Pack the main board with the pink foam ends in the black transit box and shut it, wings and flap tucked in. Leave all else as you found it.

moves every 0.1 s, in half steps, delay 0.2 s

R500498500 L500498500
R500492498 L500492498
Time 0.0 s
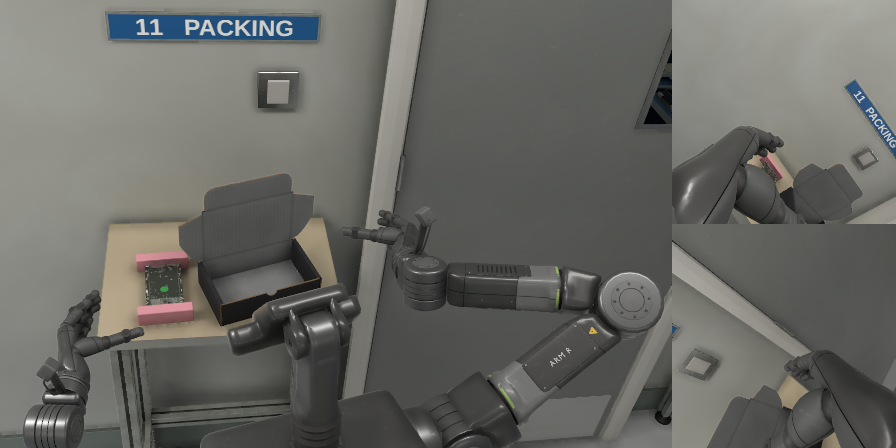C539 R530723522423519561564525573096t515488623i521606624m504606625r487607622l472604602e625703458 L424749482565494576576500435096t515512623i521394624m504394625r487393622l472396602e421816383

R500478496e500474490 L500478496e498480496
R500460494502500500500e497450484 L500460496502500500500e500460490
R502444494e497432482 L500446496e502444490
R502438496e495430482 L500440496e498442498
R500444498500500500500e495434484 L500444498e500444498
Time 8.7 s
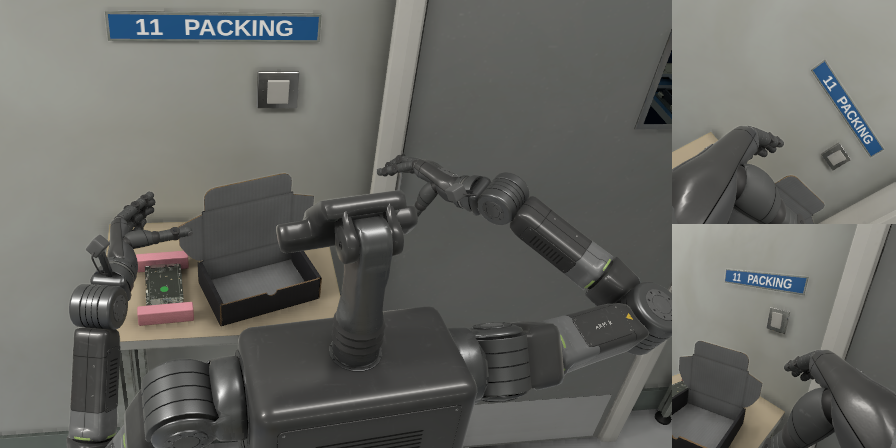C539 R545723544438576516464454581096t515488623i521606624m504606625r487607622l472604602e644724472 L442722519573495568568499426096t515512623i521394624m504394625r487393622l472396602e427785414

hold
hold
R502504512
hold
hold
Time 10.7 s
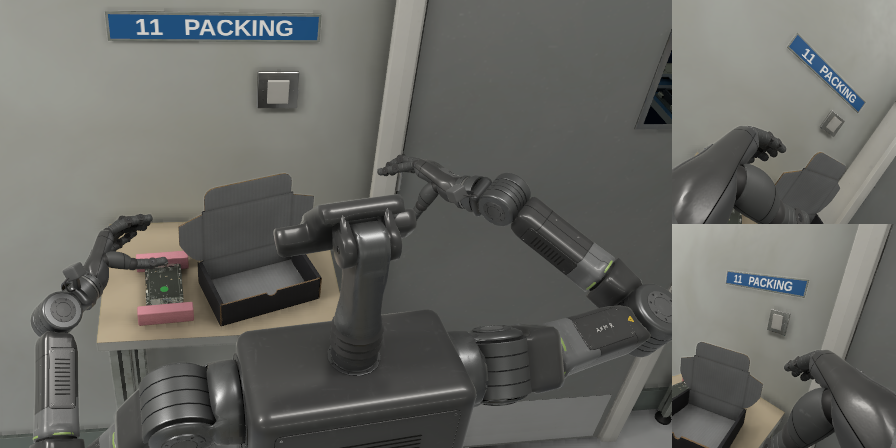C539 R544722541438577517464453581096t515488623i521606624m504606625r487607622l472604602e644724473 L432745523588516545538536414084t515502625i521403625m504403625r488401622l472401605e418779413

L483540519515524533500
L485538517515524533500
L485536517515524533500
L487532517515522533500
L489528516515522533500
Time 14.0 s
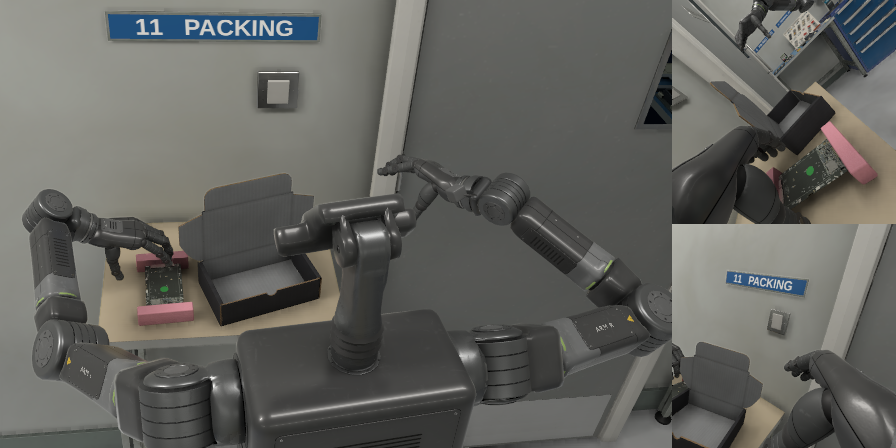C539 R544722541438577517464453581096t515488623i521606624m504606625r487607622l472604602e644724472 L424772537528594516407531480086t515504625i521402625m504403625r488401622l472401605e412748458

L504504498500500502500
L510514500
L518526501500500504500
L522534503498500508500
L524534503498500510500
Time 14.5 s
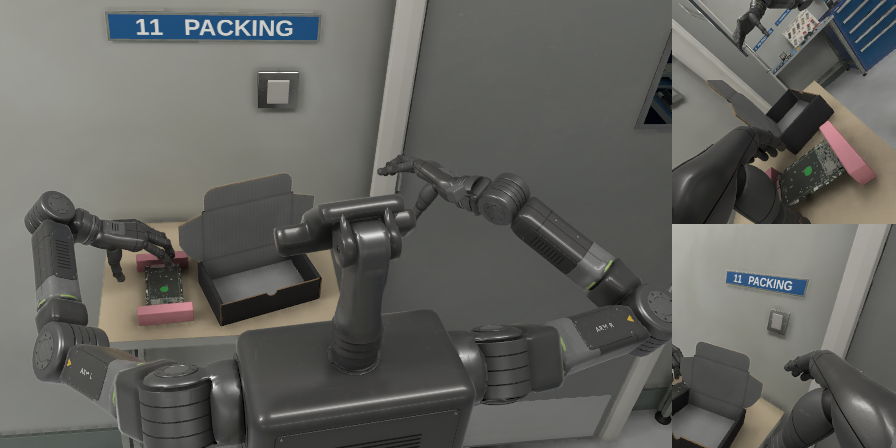C539 R544722541438577517464453581096t515488623i521606624m504606625r487607622l472604602e644724473 L425774538527595516407530480086t515504625i521402625m504403625r488401622l472401605e412749458

L524532503498500510500
L522526501498500512500
L520522501497500514500
L516518501497500516500
L512516502497500518500
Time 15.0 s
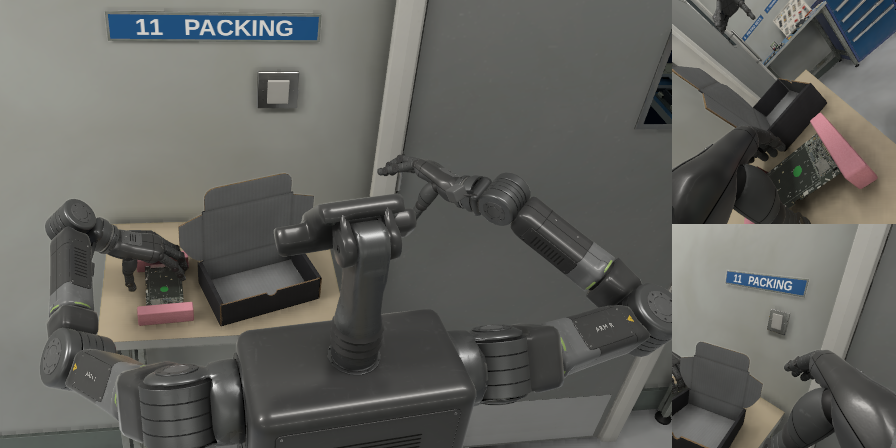C539 R544722541438577517464453581096t515488623i521606624m504606625r487607622l472604602e644724473 L430782539519597515404522480086t515504625i521402625m504403625r488401622l472401605e414752458

L510512502497500518500
L508510500497500516500
L506506500498500512500
L502504498498500510500
hold
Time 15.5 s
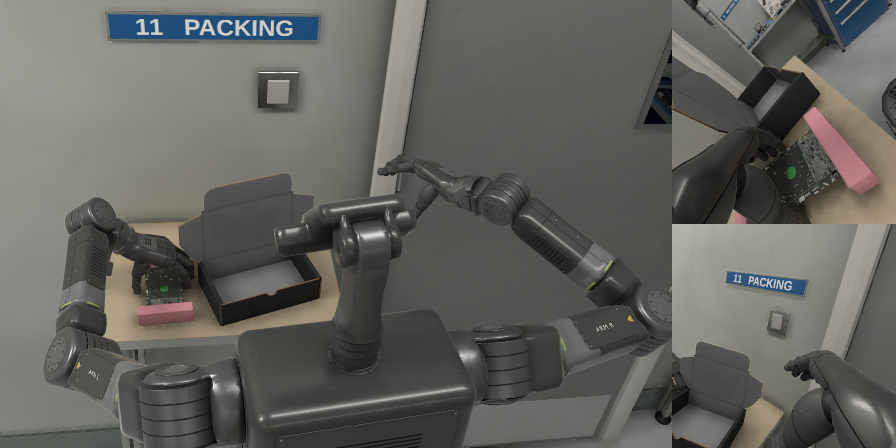C539 R544722541438577517464453581096t515488623i521606624m504606625r487607622l472604602e644724473 L432786539505599511402507479086t515504625i521402625m504403625r488401622l472401605e416753458

L500498498
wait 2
L500500498t500496500i500505500m500505500r500505500l500502501
hold
Lt500496500i500505500m500505500r500505500
Lt500495500i500505500m500505500r500505500l501503501
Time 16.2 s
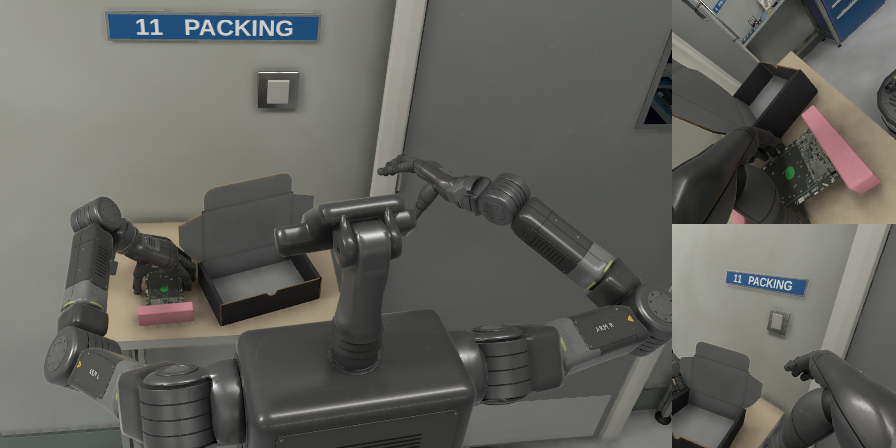C539 R544722541438577517464453581096t515488623i521606624m504606625r487607622l472604602e644724473 L433787539502599511402504479085t515503625i521403625m504403625r488402622l472401605e416753458

Lt500495500i500505500m500505500r500505500
Lt500495500i500505500m500505500r500505500
Lt500495500i500505500m500505500r500505500l500504502
Lt500495500i500505500m500505500r500505500l500509502
Lt500498500i500501500m499500500r500506500l500510502
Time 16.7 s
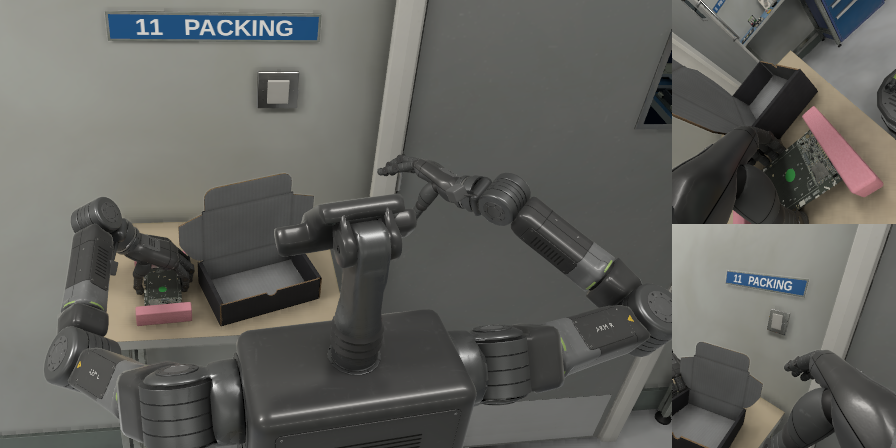C539 R544722541438577517464453581096t515488623i521606624m504606625r487607622l472604602e644724473 L433787539502599511402504479071t515499624i521412625m504412625r488412622l473406607e416753458

Lt500493501i500501500m500500499r500501500
Lt500489501i500503500
Lm500502500
Lt500489500i500504500
L498496496m500503500
L494490494500500500500l500501500
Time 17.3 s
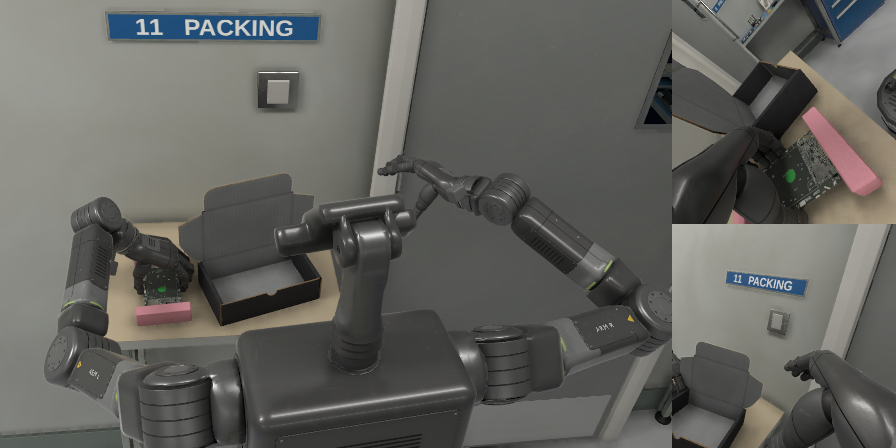C539 R544722541438577517464453581096t515488623i521606624m504606625r487607622l472604602e644724473 L433787539502599511402504479068t515497625i521414625m504413625r488413622l473416609e416753458

L486478491i500505500m500503500r500502500
L479468485
L475458479t500493500
L475454473500498500500
L477446471500494500500
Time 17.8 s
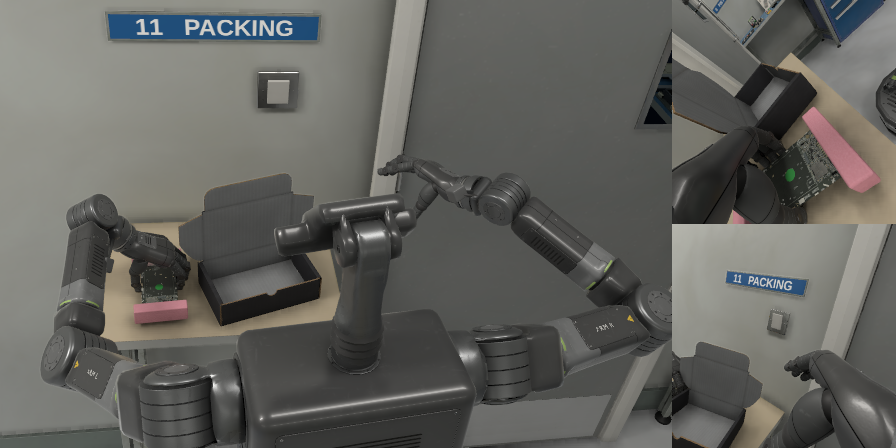C539 R545722541438577517464453581096t515488623i521606624m504606625r487607622l472604602e644724472 L430783537501599511402504479065t515494624i521414625m504414625r487414622l473417609e413752457

L481444469500486500500e469490471
L485450473500484500500
L489462478500486500500t500491500i500506500m500505500r500502500l500502500
L496478488500492500500
hold
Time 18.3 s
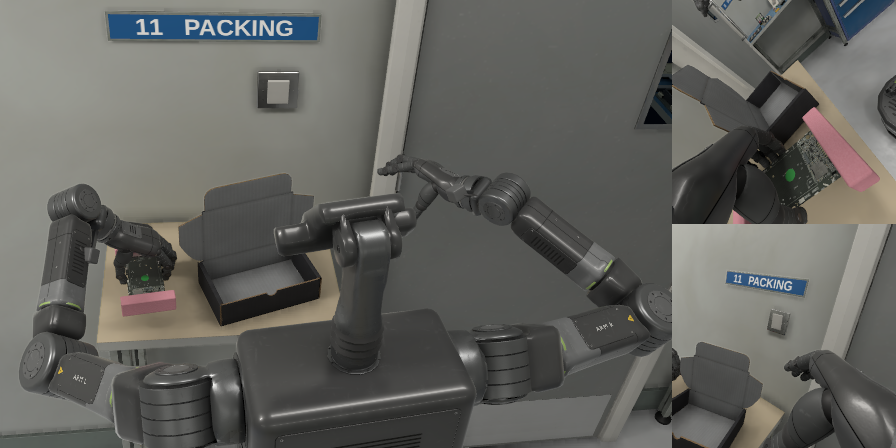C539 R544722541438577517464453581096t515488623i521606624m504606625r487607622l472604602e644724472 L425772532500599511404503472064t515494624i521415625m504414625r487414622l473417609e408750452

L500496498
hold
hold
B500499501
B496492506
B490480517
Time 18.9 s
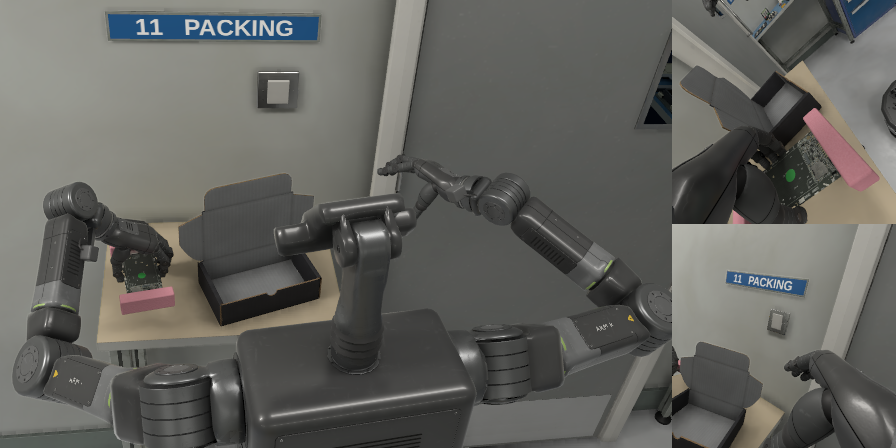C539 R544722541438577517464453581096t515488623i521606624m504606625r487607622l472604602e644724472 L425770530500599511405503469063t515494624i521416625m504416626r487415622l473419609e407750450

B483465529
B478454538
B475448542
B475448543
B478453538
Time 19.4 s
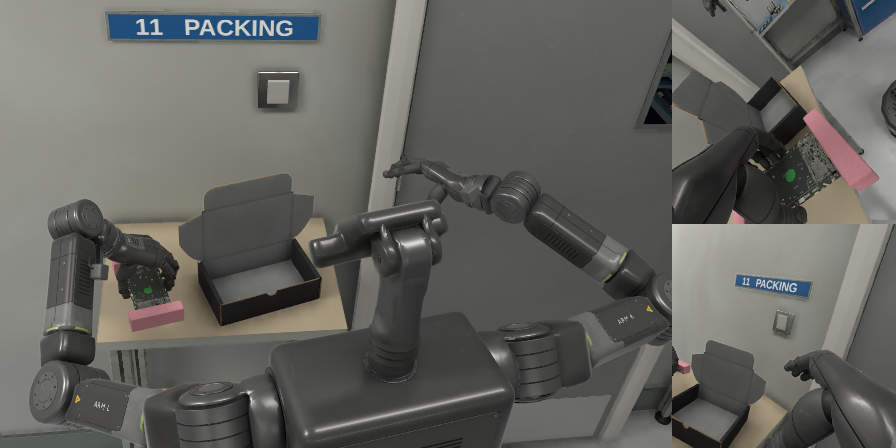C539 R551721539436576510456453576096t515488623i521606624m504606625r487607622l472604602e658724481 L433769516499599511409503459062t515494624i521416625m504416626r487415622l473419609e423750435

B483464530
B490478518
Lt499492500m500503499r500502500
hold
hold
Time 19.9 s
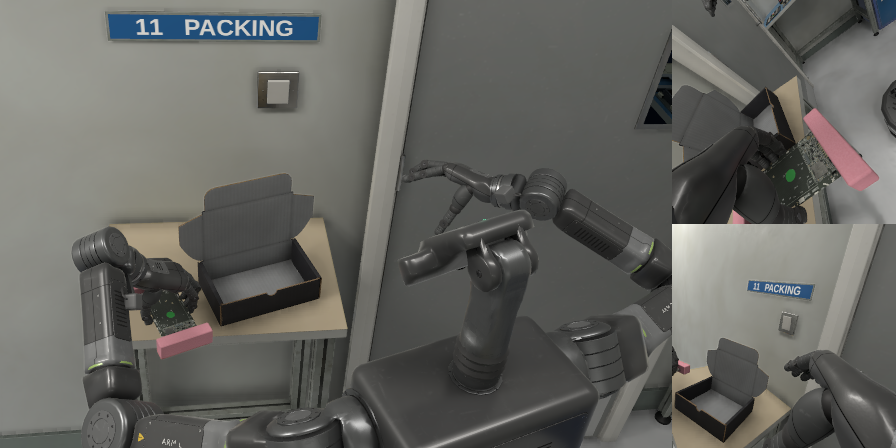C539 R558722538435576504449453572096t515488623i521606624m504606625r487607622l472604602e668725491 L443769504497599511413503451062t515494624i521416625m504416625r487415622l473419609e439750422

hold
hold
hold
L502496498
hold
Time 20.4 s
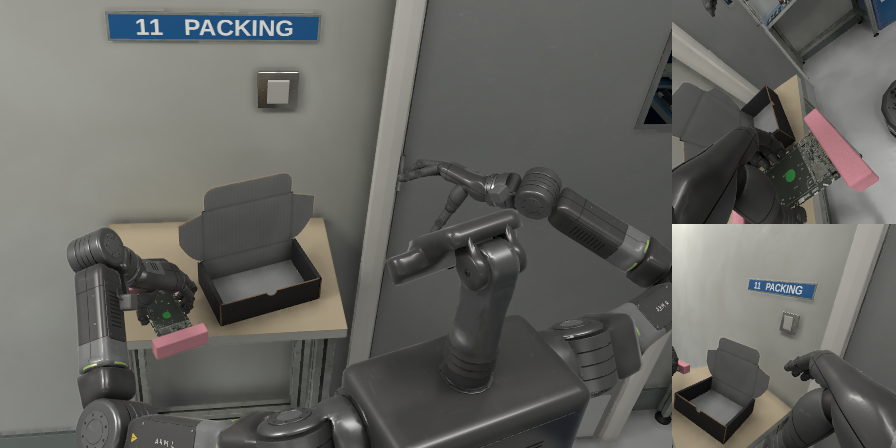C539 R556722539436577504449453572096t515488623i521606624m504606625r487607622l472604602e668724490 L441770505498599511413503451062t515494624i521417625m504416625r487416622l473419609e439750423

hold
hold
hold
R494496500t500504501i500496501m500496500r500496500l500497502 L504496500500496500500
R484496503498502500500t500510501i500490501m500490500r500490500l500493504 L506496502500492500500
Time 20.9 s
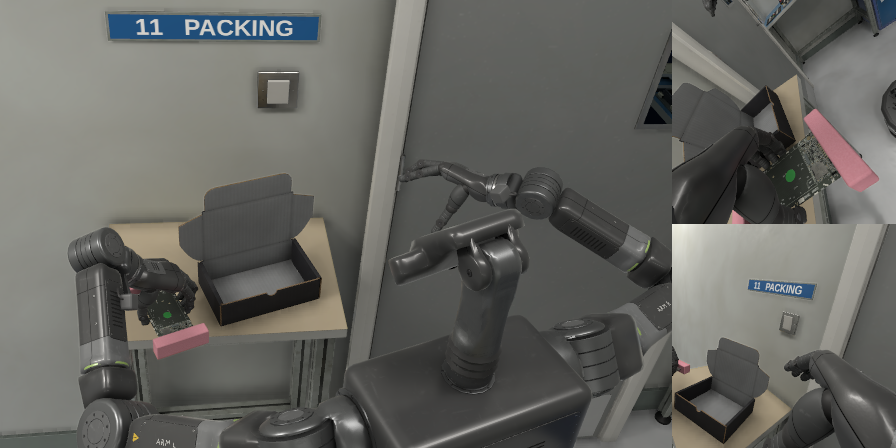C539 R556722539436577504449453572096t515488623i521606624m504606625r487607622l472604602e668724490 L441770505498599511413503451062t515494624i521417625m504416625r487416622l473419609e439750423

R464496507496506498500t500511501i500488501m500488500r500488500l500491504 L512496507500484500500
R446494512496508496500t500513500i500488500m500488500r500488500l501491504 L517496513502476500500
R427492517494510496500t500512500i500489500m500488500r500488500l501492503 L525496519502468500500
R413490520492512494500t500512500i500489500m500488500r500488500l500491502 L529494521502462500500
R405490522490512494500t500513500i500489500m500488500r500488500l500488501 L531492525502460498500
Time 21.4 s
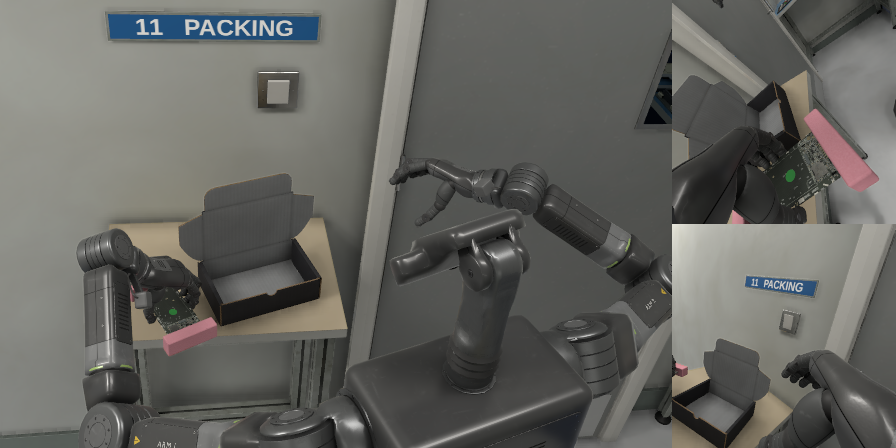C539 R549721541437578505451456575074t515502624i521591626m504592625r488592622l472594607e661729497 L444769507496599510419503441062t515494624i521417625m504416625r487416622l473419609e439751422

R405490522492512494500t500512500i500489500m500488500r500488500l500486501 L533492525502458498500
R417492519494512494500t500510500i500490500m500489500r500490500l500489500 L533492525502458498500
R433492515496510496500t500503500i500497500m500499500r500494500l500494500 L535492525502458500500
R454492510496508498500t501514497i500492498m500496499r500497500l500497500 L535494527502458500500
R474494505t500501500i500498500m500498500 L537494526502458500500
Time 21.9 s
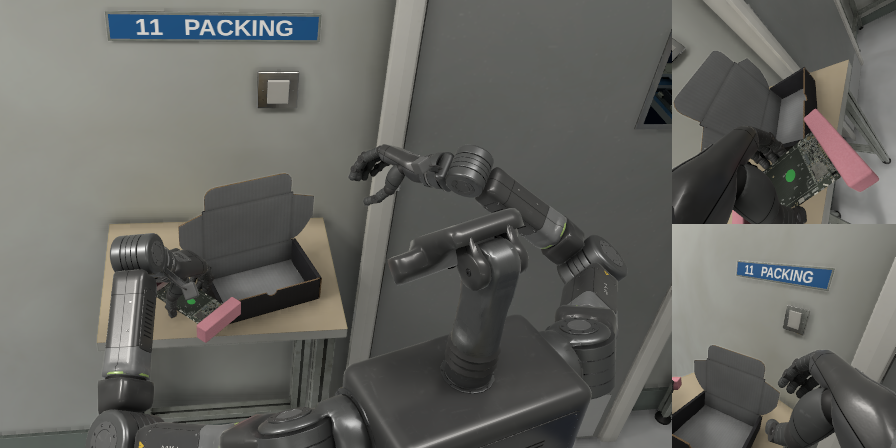C539 R527720546441581505457464583040t515519624i521574626m504574625r488574622l473576609e635733512 L451768513494599510444505417062t515494624i521417625m504416625r487416622l473419609e442755422

R490496500t500506499i500495499m500496499r500499500 L537492528502458500500
R498498500t501514497i500491499m500494499 L537492528502458500500
R500498498500500500500t500497500i500501500m500499500 L537492530502458500500
Rt499494501i500504501m500501501 L537494532502458500500
L537494532502458500500
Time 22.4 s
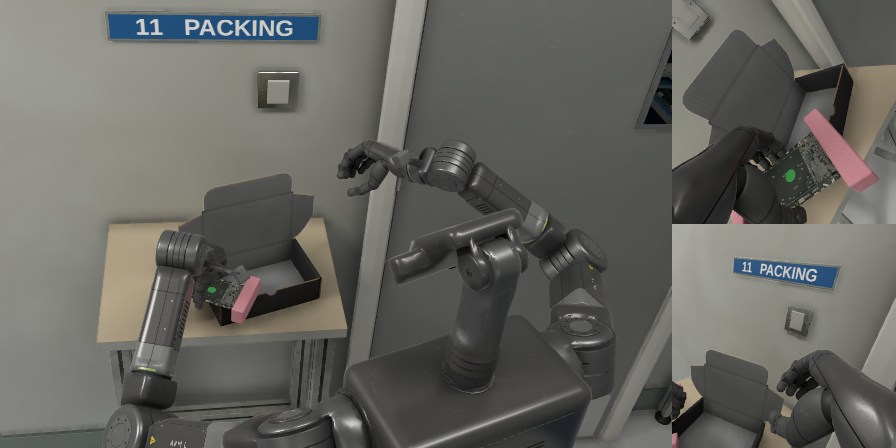C539 R522719548442581505459465584021t516532622i521565624m504569624r488572622l473574609e627732515 L459767520491599508476506403062t515494624i521417625m504416625r487416622l473419609e446758426

L539496534502458500500
L542496536502456500500
L544496538502456500500
L546496542502458500500
L548498546502460500500e548480558
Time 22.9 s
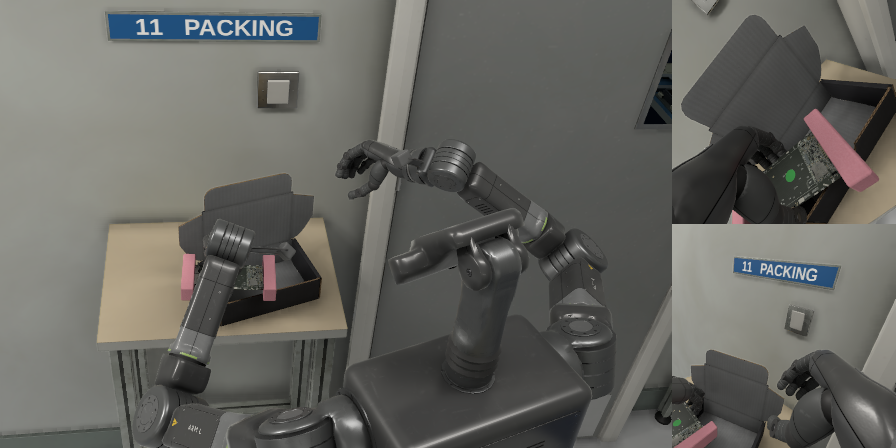C539 R522719548442581505459466584034t515523624i521571625m504572625r488572622l473574609e626732515 L468767529489599506512507401062t515494624i521417625m504416625r487416622l473419609e455760436

L550498550500466500500e542468558
L548500550500472500500e542468554
L538500538502484500500
L525502525502492500500
R500496496 L510498512
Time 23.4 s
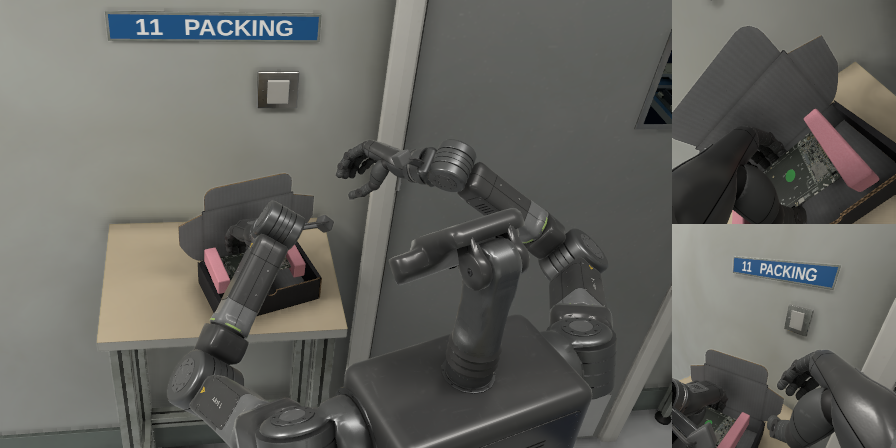C539 R522719548442581505459466584034t515523624i521571625m504572625r488572622l473574609e626732515 L480767541488599502540507409062t515494624i521417625m504416625r487416622l473419609e467755450

hold
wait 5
R500498496
hold
hold
hold
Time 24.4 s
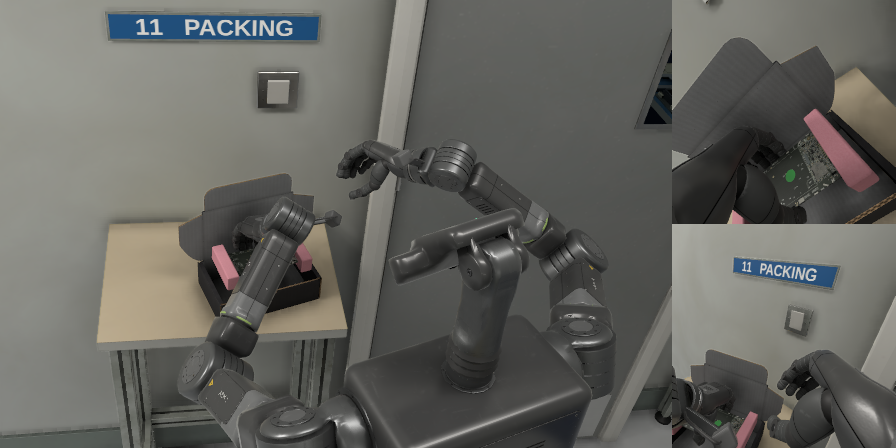C539 R523719548442581505459466584034t515523624i521571625m504572625r488572622l473574609e627732515 L482767544487599503542508409062t515494624i521417625m504416625r487416622l473419609e470754453

L498508498500498500500
L496518500
L496534502502498500500
L496544502t501491500r501502500
L496554500
L498554498
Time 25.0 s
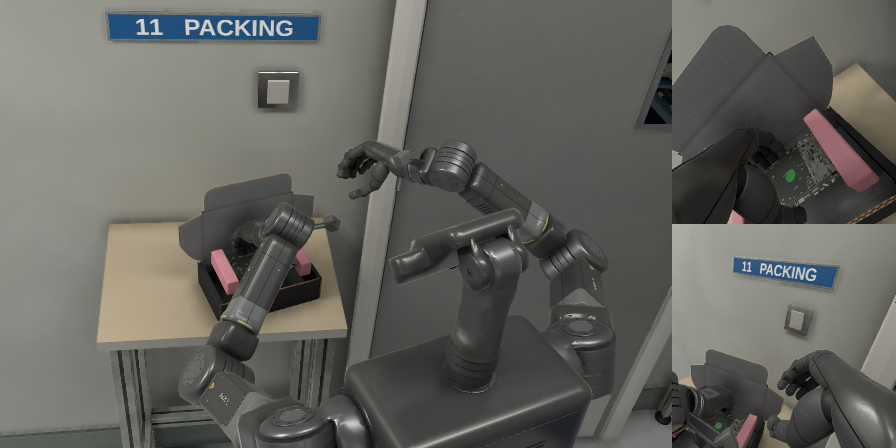C539 R523719548442581505459466584034t515523624i521571625m504572625r488572622l473574609e627732515 L482772545487599503543508410062t515494624i521417625m504416625r487416622l473419609e471755453

L498548496
L500538496
L498526498
L500518498
L500510498
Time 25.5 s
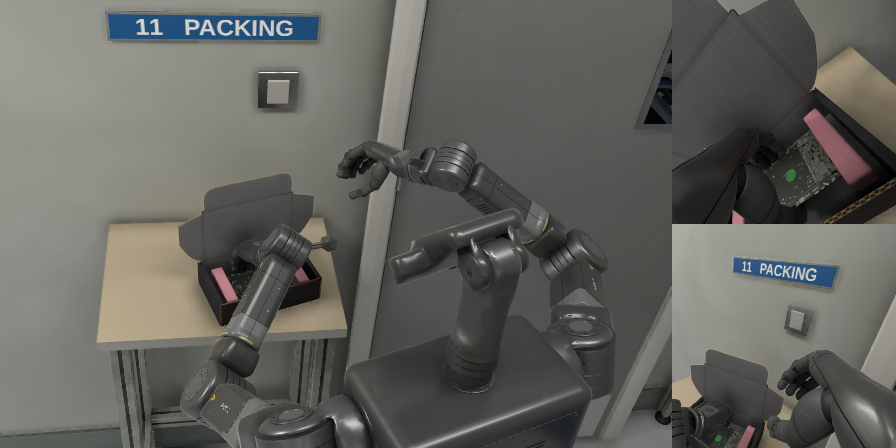C539 R523719548442581505459466584034t515523624i521571625m504572625r488572622l473574609e627732515 L481784545487599504543509410062t515493624i521417625m504416625r488416622l473419609e472760449

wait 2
Lt499494500i500503500m500502500r500501500
L498498496502500500500t500498500i500501500m500501500
L500498496504500502500t500501500i500499500m500499500r500499500l500499500
Lt500501500i500499500m500499500r500498500l500498500
L500498496504500502500t500502500i500498500m500498500r500498500l500497500
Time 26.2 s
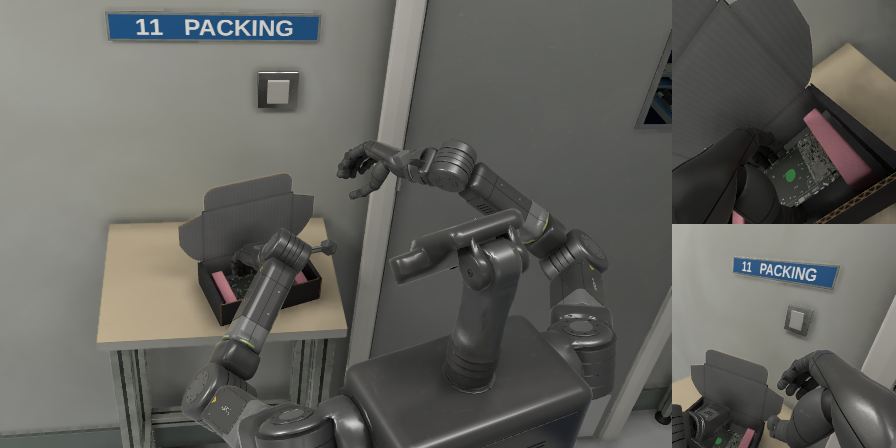C539 R523719548442581505459466584034t515523624i521571625m504572625r488572622l473574609e627732515 L481786545487599504543509410062t515494624i521416625m504416625r488416622l473419609e472761449

L500498496504500502500t500503500i500497500m500497500r500497500l500497500
L500498496504500502500t500506500i500493500m500493500r500493500l500493500
L500496496504500502500t500508500i500492500m500492500r500492500l500491498
L498490494t501508500
L498480494504500498500t501507500m500495500l500495498
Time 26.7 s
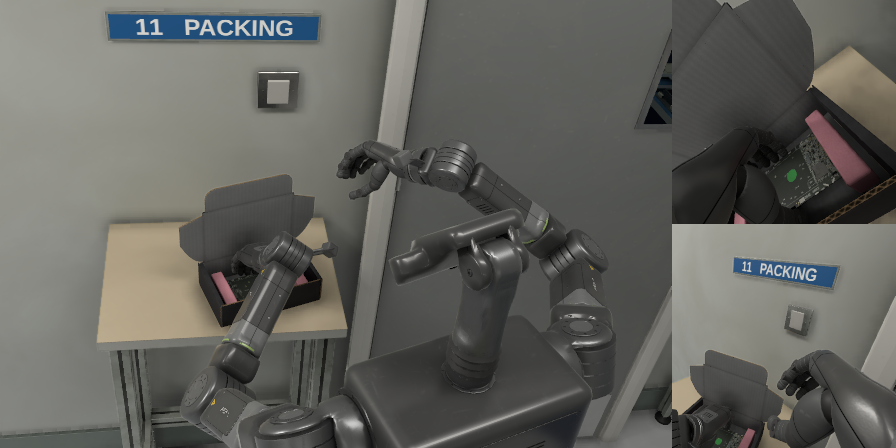C539 R523719548442581505459466584034t515523624i521571625m504572625r488572622l473574609e627732515 L482785544486599507543512410072t515498624i521410626m504411625r488410622l472412609e472762447

R490496498 L498468496506502494500t500501500m500498500l500498500
R478498503 L498460496510502490500t500497500m501500500
R460498508 L494456494513504483500t500496500m500501500
R445500514 L490460492517506479500t500497500m500501500l500499499e473504477
R433500517 L484462491521508475500
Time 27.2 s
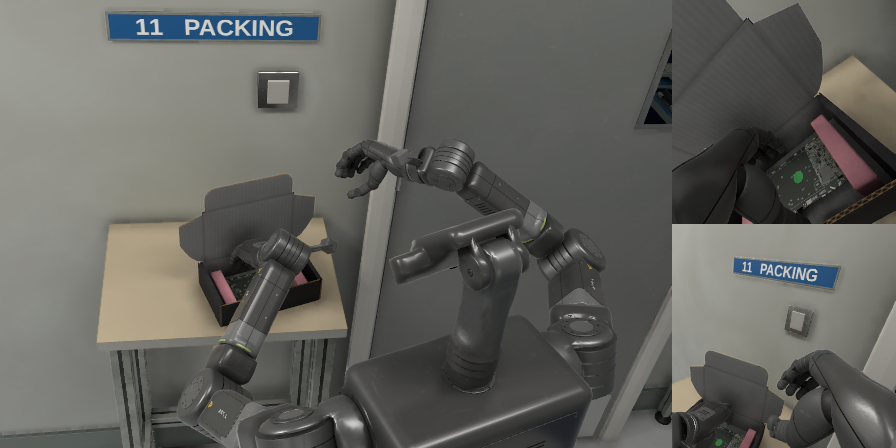C539 R521719548442581505459466584034t515523624i521571625m504572625r488572622l473574609e625732516 L482781544489599511542514410083t515504624i521406625m504405625r488406622l472406607e470762447

R429500519 L482468489525508473500
R431500519 L482476489527508469500l501501501
R431500519500500500500 L482486489527508469500
R433498519e436484505 L484492489525510469500
R431500519e436482503 L483498487525510471500l500499500
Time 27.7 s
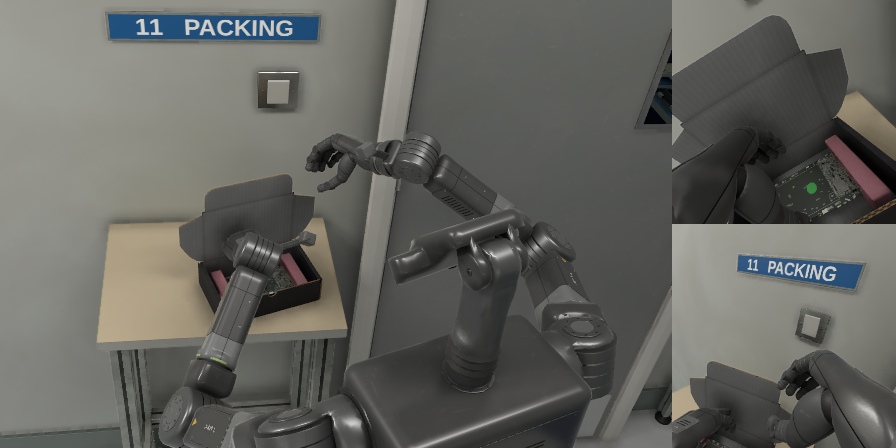C539 R504720553442581504458466584034t515523624i521571625m504572625r488572622l473574609e607731518 L479772543513594530541523411080t515501624i521406625m504406625r488406622l473405607e463767436

R431498521 L481502487525508471500l499498499
R431502521500502500500 L481504487525508471500
R435498519 L483502487523506475500
R439500517 L486502489519506479500
R453498514 L492500492513504485500
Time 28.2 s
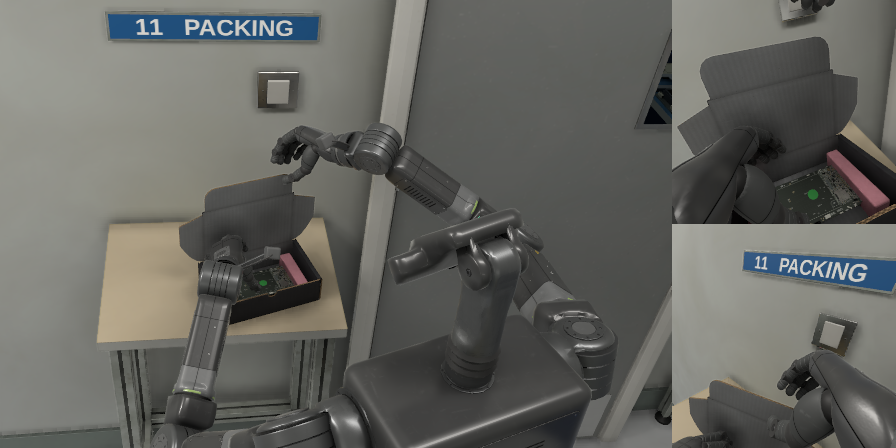C539 R487720558442582504458467585034t515523624i521571625m504572625r488572622l473574609e592727518 L475772541538580546540531414080t515501624i521406625m504406625r488406622l473407608e460773424

R470498509500500500500 L496500494508504490500
R488498504 L498500496
R498498500
hold
hold
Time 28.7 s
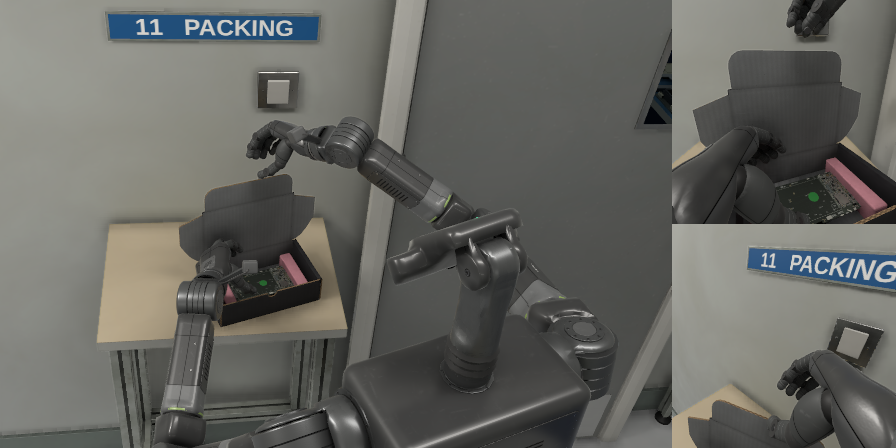C539 R478721561443582504458467585034t515523624i521571625m504572625r488572622l473574609e584725517 L473772540546572552541534415080t515501624i521406625m504406625r488406622l473407608e459774420

hold
L504498500
R504496500 L506498500
hold
hold
hold
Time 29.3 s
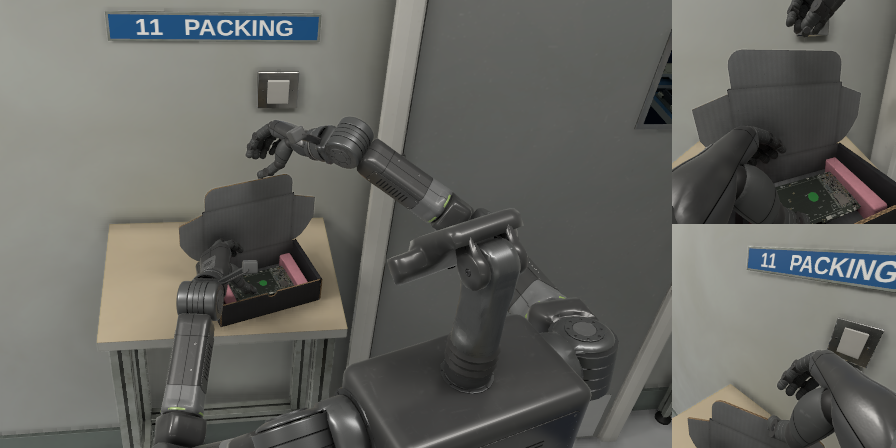C539 R478721561443582504458467585034t515523624i521571625m504572625r488572622l473574609e584725517 L474772540546572552541534415080t515501624i521406625m504406625r488406622l473407608e460774421

hold
R502498498e512480505
Re522462509
Re526450511
Re522452507
Re522448505
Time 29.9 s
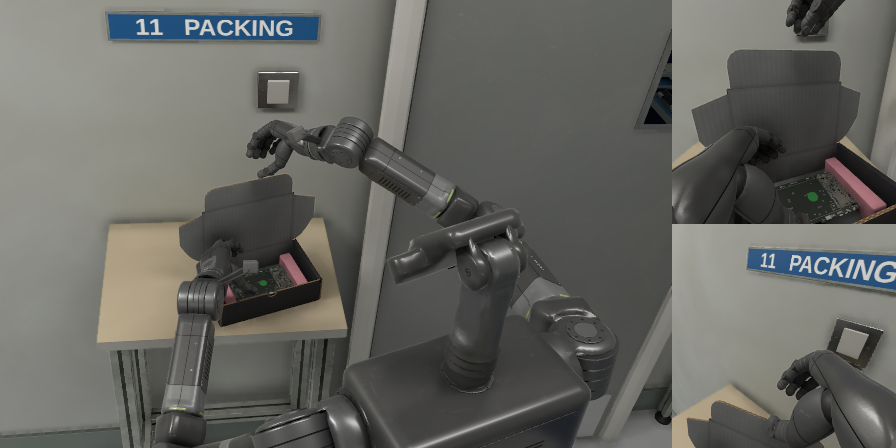C539 R478721561442582504458467585034t515523624i521571625m504572625r488572622l473574609e588719518 L474772540546572551541534415080t515501624i521406625m504406625r488406622l473407608e460774421

Re518444503
Re516446501
R502500498t500503500i500496500m500496500r500496500l500496500e510454500
R504504496t500504500i500495500m500495500r500495500l500495500e508474500 L504496496
R504514496t500504500i500495500m500495500r500495500 L504498492
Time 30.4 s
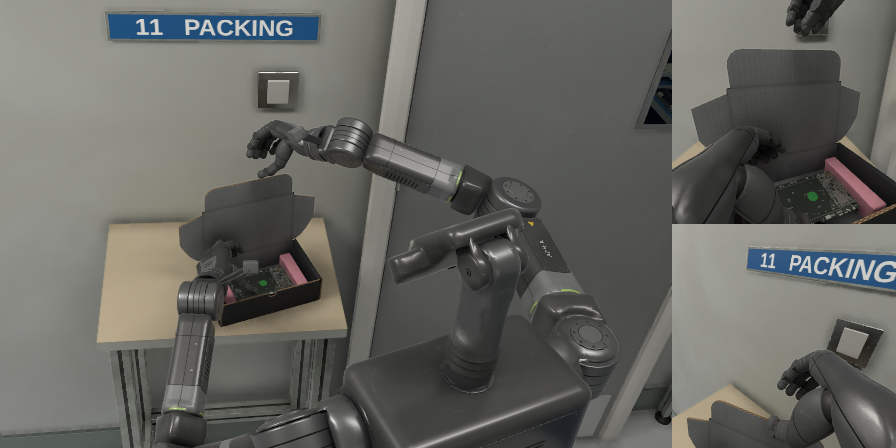C539 R478721561442582504458467585033t515523624i521571625m504571625r488571622l473573609e592706519 L474773540546572551541534415080t515501624i521406625m504406625r488406622l473407608e460774421

R504528494t500504500i500495500m500495500r500495500l500495500 L506500490
R504540494502500500500i500495500m500495500r500495500l500495500 L504500490
R504546494t500503500i500495500m500495500r500495500l500495500 L504500494
R502542496t500503500i500495500m500495500r500495500l500495500
R502532498t500504500i500495500m500495500r500495500l500495500
